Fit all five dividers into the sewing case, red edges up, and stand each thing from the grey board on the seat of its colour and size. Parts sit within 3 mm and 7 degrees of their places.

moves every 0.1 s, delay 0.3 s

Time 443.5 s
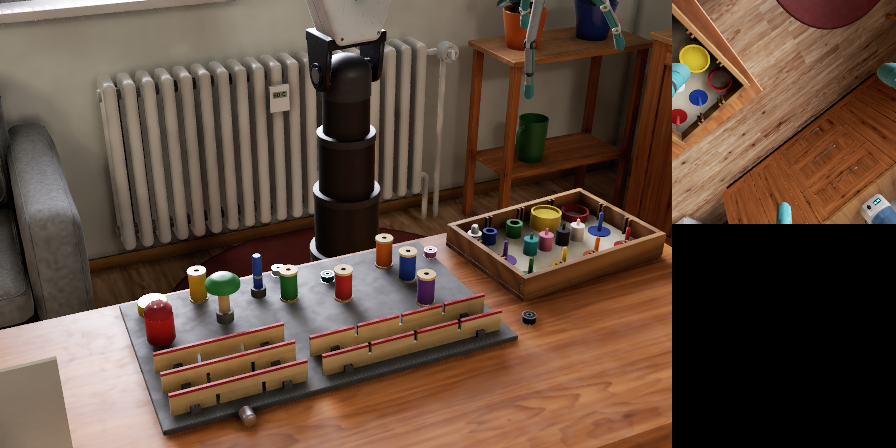C528 R593599589528586542554450567175t500404700i583548700m417548700e491506546

R528475494523507471500e467570476
R526480479521512472500e463571480
R522489466518516475500e462573484
R517501453515520478500e460573490
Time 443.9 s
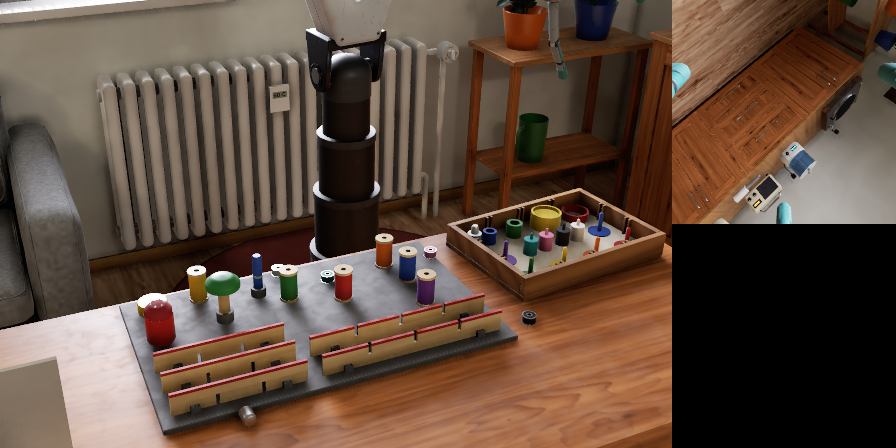C528 R604588599548556567529417548175t500404700i583548700m417548700e484525537

R511515443512523482500e455572496
R504530436509526487500e454566501
R497542429504528493500e453557505
R490549420499530499500e451545508
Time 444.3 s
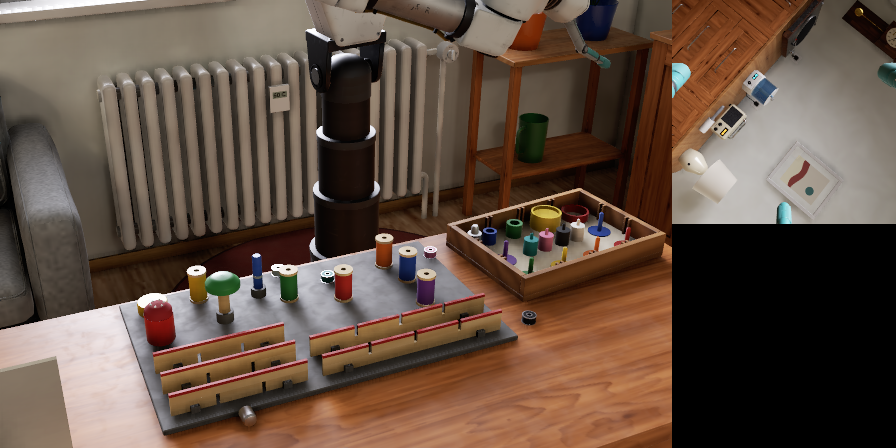C528 R613580591569525568509404527175t500404700i583548700m417548700e474547532

R482550411494530506500e453528508
R474551408489528513500e456511507
R465552412486523520500e462495505
R459553422484518526500e469485503
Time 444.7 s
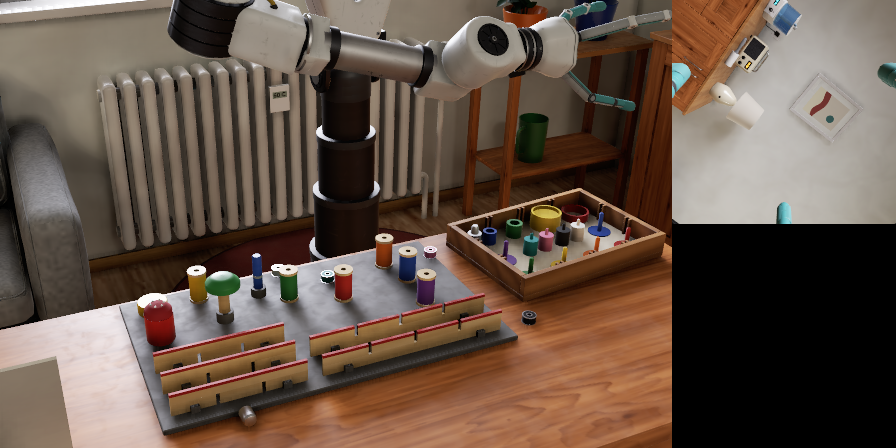C528 R615592561591509540502401517175t500404700i583548700m417548700e460568533

R456550432484513531500e481480500
R455545442485509533500e489478498
R454537451487506533500e496479497
R451532459489504532500e496482498
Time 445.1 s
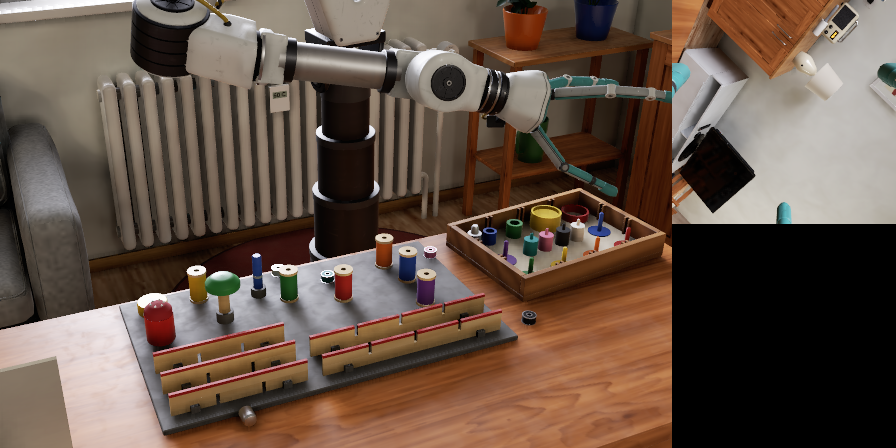C528 R603612526594531510528408526175t500404700i583548700m417548700e446573536

R447526465491502532500e499485498
R445521471493500531500e498488499
R444515477495499529500e499491499
R445510483497498528500e500492499
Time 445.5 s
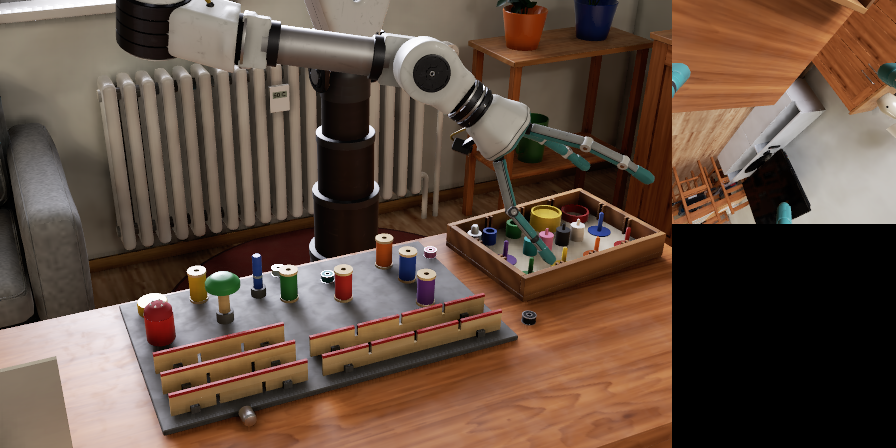C528 R585628505576565494562431536175t500404700i583548700m417548700e443567535

R446505487499497526500e501493499
R448501491501496524500e501493499
R451499494502496522500e502495499
R454496497502496520500e502497499
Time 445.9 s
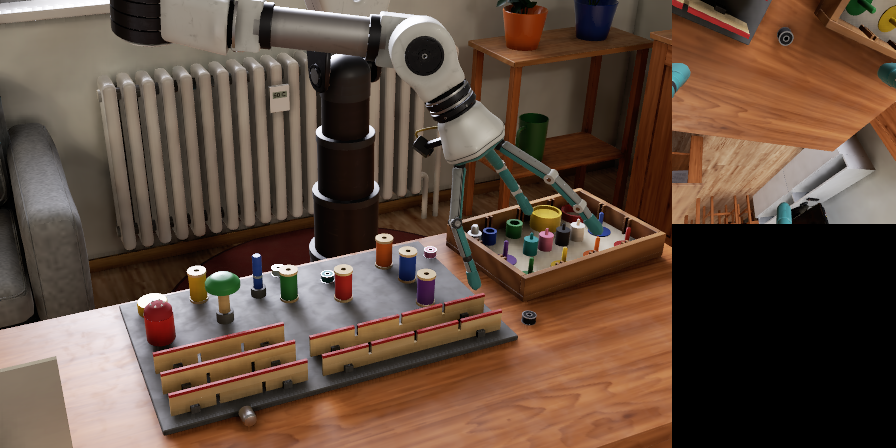C528 R563636495549587489582459540175t500404700i583548700m417548700e442562535

R458494499503496518500
R463494501503496516500
R468493502503497514500
R473493503503497512500e503499499
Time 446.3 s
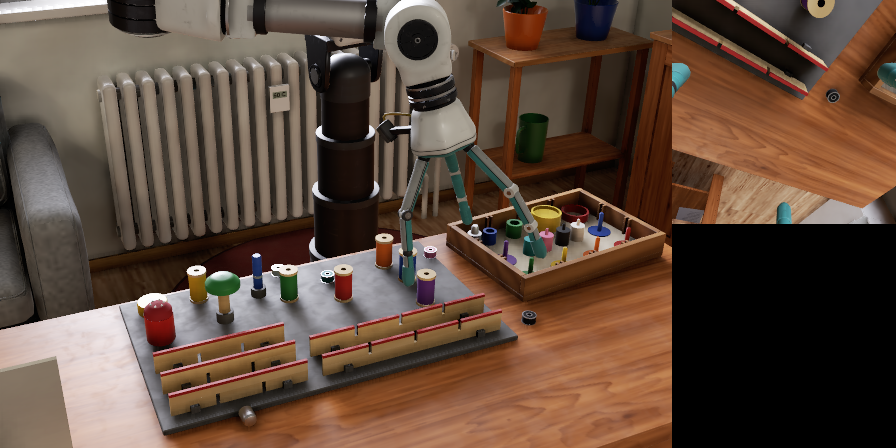C528 R545637492527596492587479544175t500404700i583548700m417548700e441559535

R478493503503498510500e504503499
R483495504503498508500
R488496503
R493498503501499503500
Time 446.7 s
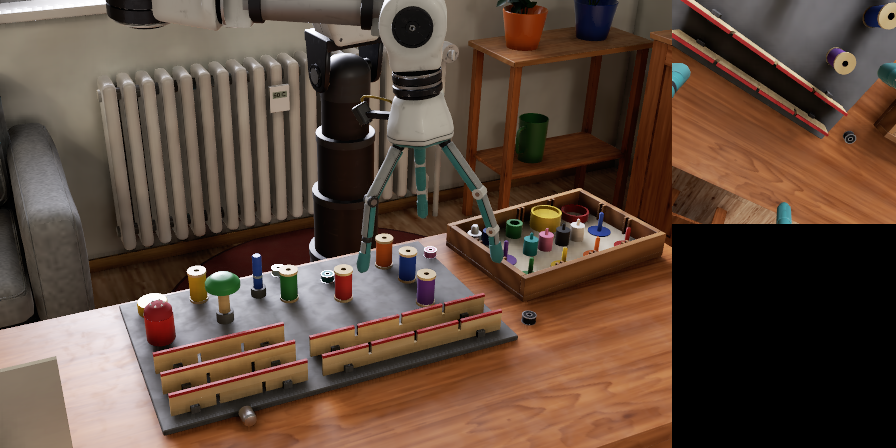C528 R529634492508600497588495547175t500404700i583548700m417548700e441557535

hold
hold
R501500502
hold
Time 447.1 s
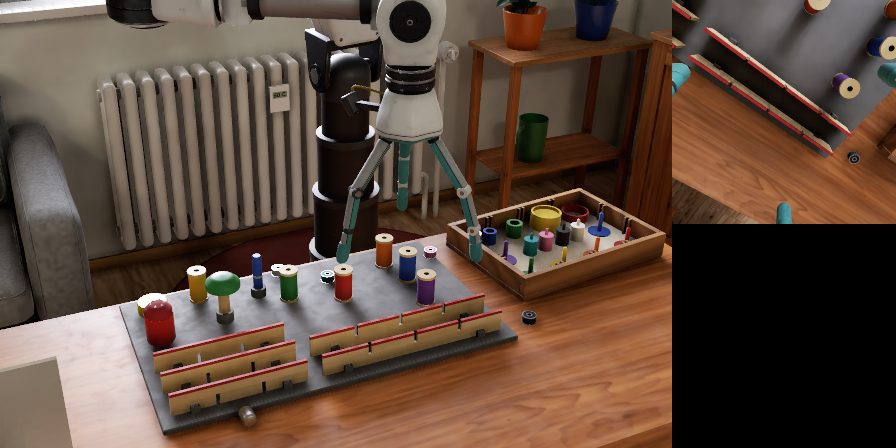C528 R524633493501600500587499549175t500404700i583548700m417548700e441557535

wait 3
R501500503
R502500504
hold
hold
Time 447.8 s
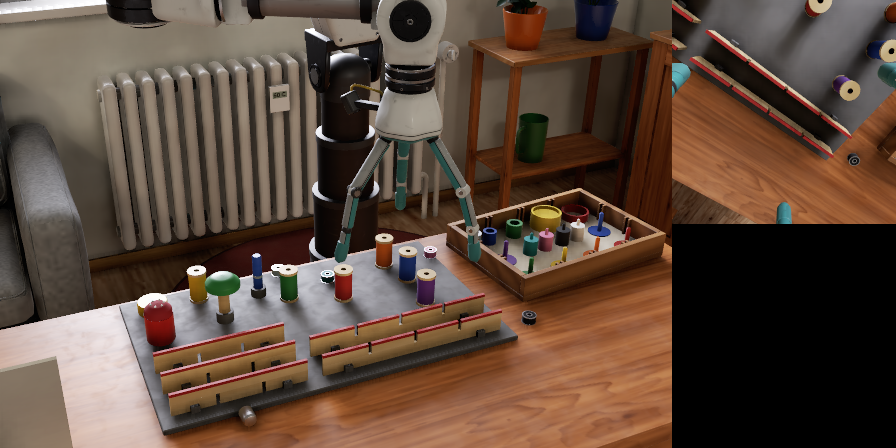C528 R524633493500600500587500549175t500404700i583548700m417548700e441557535

hold
R500498503501507499500t500502500i499499500m501499500
R501497503501514498500t500507500i494497500m506496500
R501496503501520497500t500512500i490494500m510494500
R503497504501521497500t500511500i490494500m510495500
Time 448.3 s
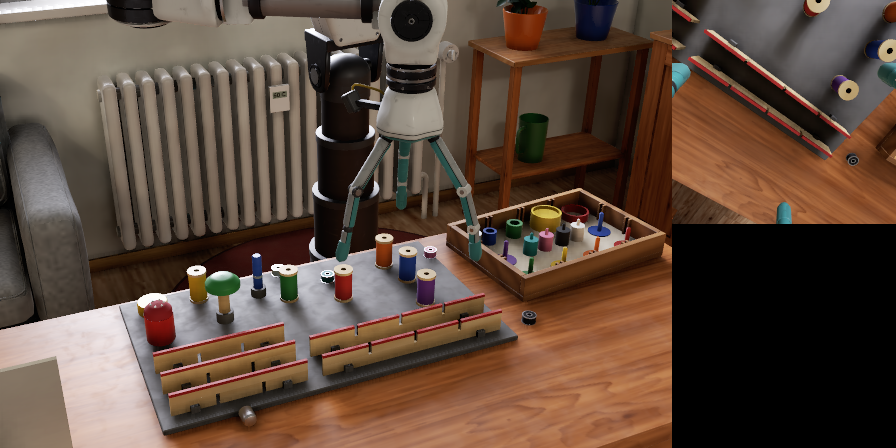C528 R524633493500600500587500549175t500404700i583548700m417548700e441557535

R504499504501521497500t500511500i491495500m510495500
R505500505501521496500t500511500i490495500m510495500
R504502505500521496500t500511500i491495500m509494500
R503502505500521496500t500511500i491494500m509494500
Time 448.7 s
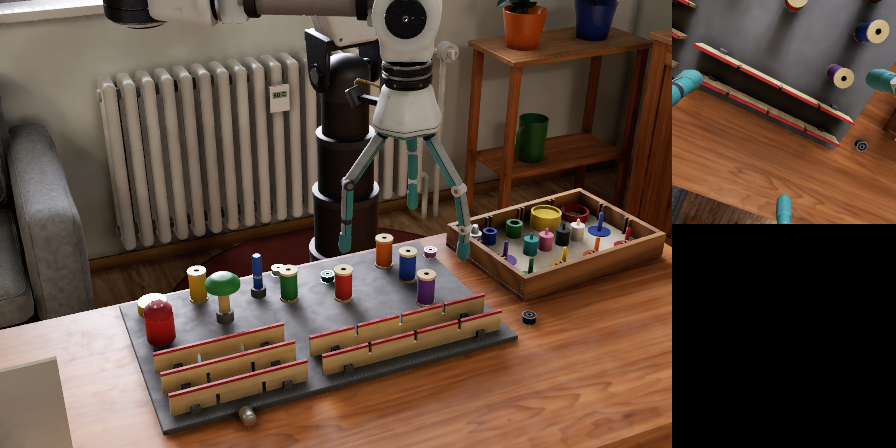C528 R524632494503600501595497531154t500417700i573542700m427542700e439557535

R503503505500521496500t500511500i491494500m510494500e494504502
R504503506500521496500t500511500i490494500m510495500e494503502
R504503505500521496500t500511500i490495500m510495500
R503503505499521496500t500511500i490495500m510494500
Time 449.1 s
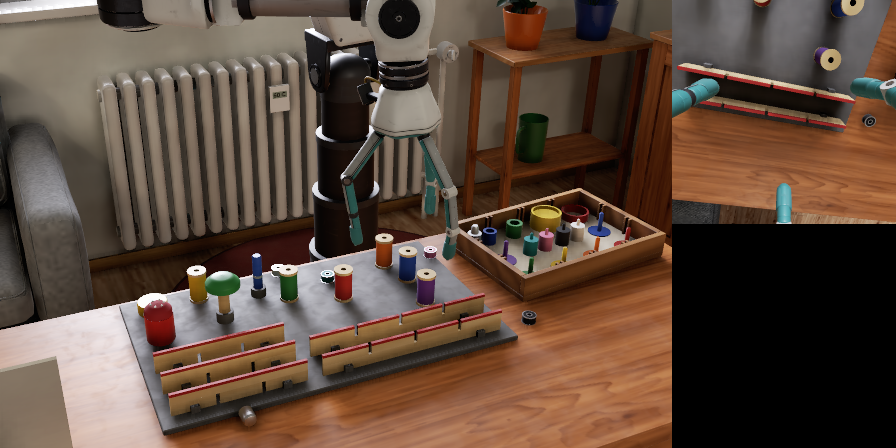C528 R526632495508600500600492505125t500432700i560535700m440534700e437558536

R503504505499521497500t500512500i490494500m510494500
R504503506499521497500t500512500i490494500m510494500
R504503506499521497500t500512500i490494500m510494500
R504504506499521496500t500512500i490494500m510494500
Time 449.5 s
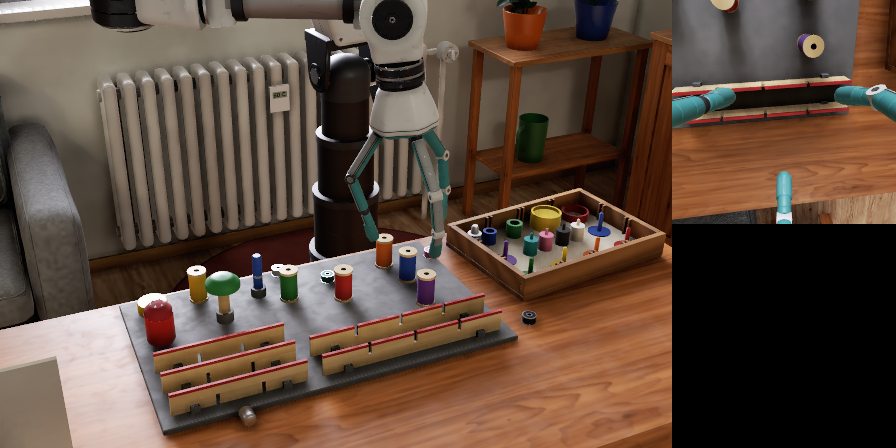C528 R527633496512599497597487479095t500447700i547528700m453527700e435559537

R504504506498521496500t500512500i489494500m511494500
R504504505498521497500t500513500i489494500m511494500
R504504506497521497500t500511500i489494500m511494500
R504505506497521497500t500506500i495497500m505497500
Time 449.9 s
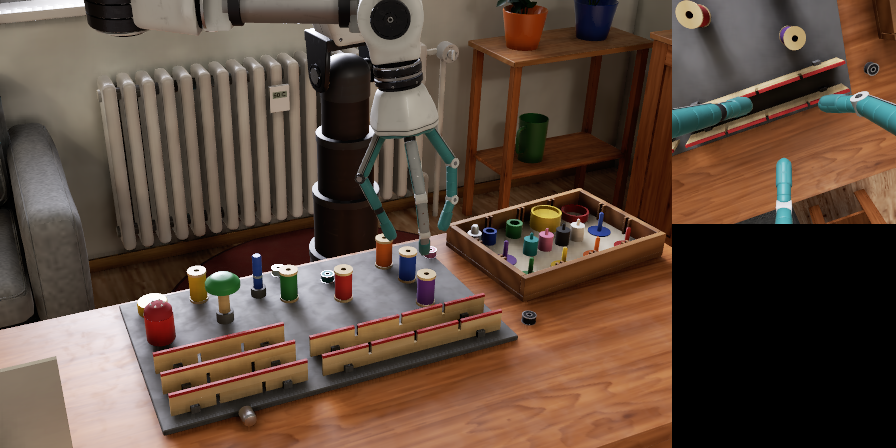C528 R528634497515599492588483455064t500464700i534520700m466519700e433560538

R503505506497521497500i495497500m504497500e496505502
R503504505497520497500t500504498i495497498m505497498e499504501
R504504505497520498500t500501500i498499500m502499500
R504505505497521498500t500499500
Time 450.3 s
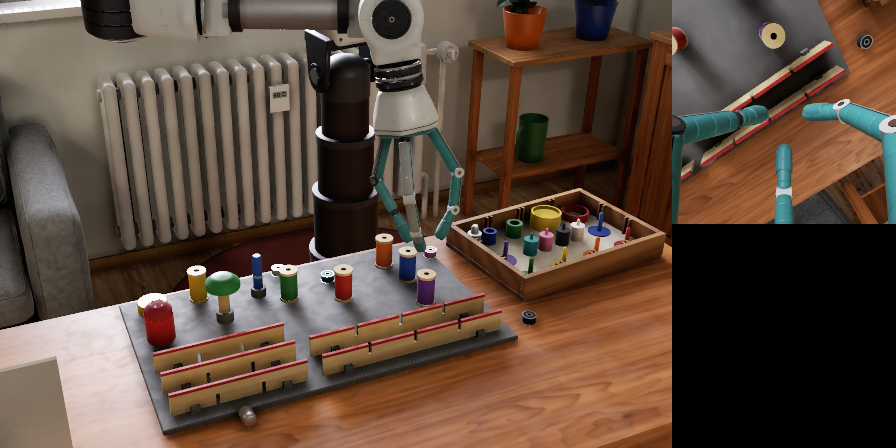C528 R530636497516598485572478435034t500478700i521513700m479512700e432562538

R504506505497521498500i501500501
R502506504497520498500
R502504503498514499500
hold
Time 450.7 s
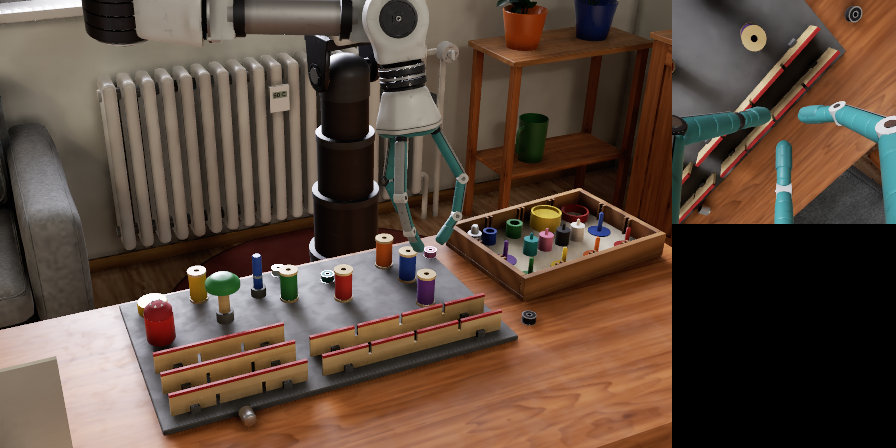C528 R531637498514596478553474419029t500479699i519511700m482511700e432564538

hold
hold
Rt500510501i508505500m492505500
Rt500509501
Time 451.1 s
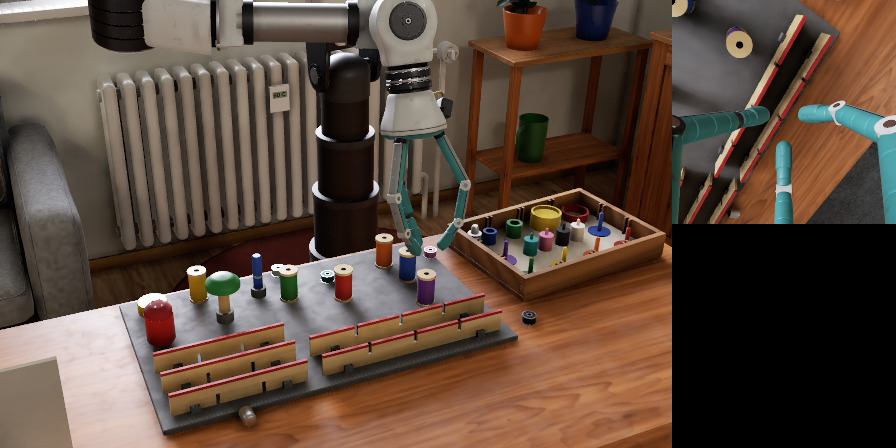C528 R531638498511596473537471412030t500478699i519511700m481511700e434566538

Rt500510500
Rt500507500
hold
Rt500502500
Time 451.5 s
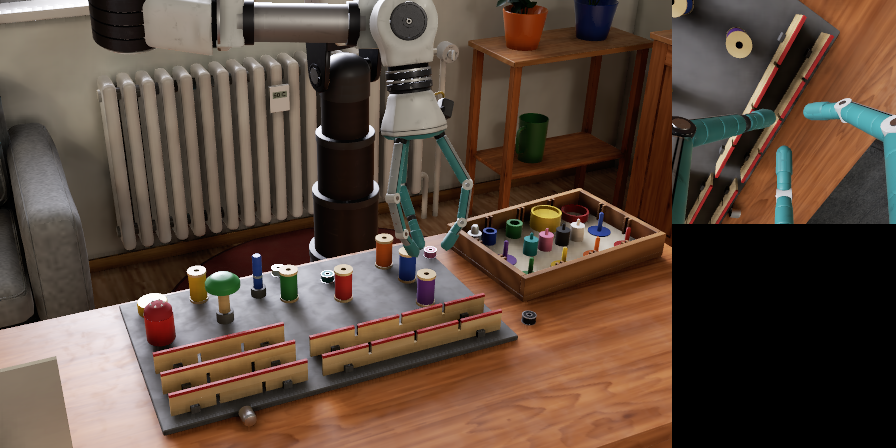C528 R531638498511596473536471412034t500486700i525514700m475515700e434566538

hold
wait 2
R500508503
R499517503
R498528503
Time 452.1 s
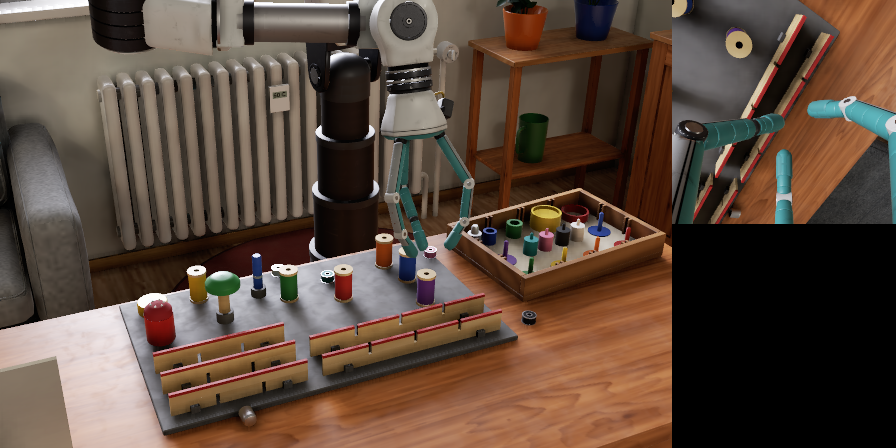C528 R531638498511596473537471412033t500493700i527515700m473516700e434566538

R499534503e495513504
R499539503e497516504
R500540503e498516504
R500538503e499516504
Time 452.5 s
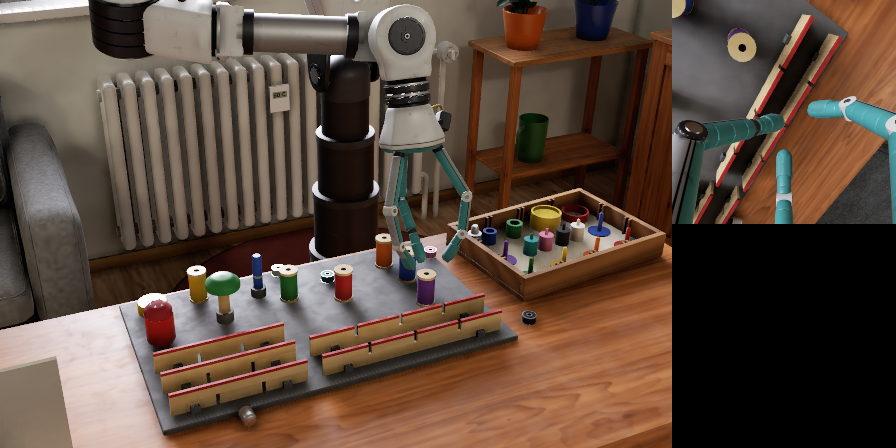C528 R530645498511596473537471412033t500493700i527515700m473516700e434568538

R500534502e501514503
R500527502
R500519503
R501510502
